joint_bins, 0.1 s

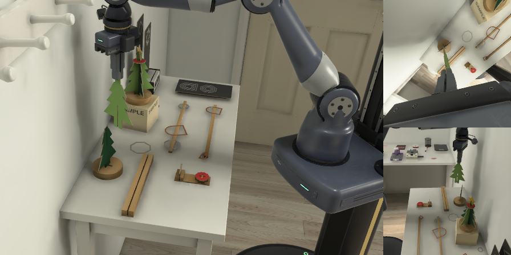R joints 26 47 42 0 92 38, 584 -253 324, 0 1 -100, -90 -43 0, 2. Torso joints 543. Base. Camera 960 840 867, -42 -75 -52, -89 45 8

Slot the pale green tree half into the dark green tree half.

129 136 114 128 135 109 0 128 128 128 128
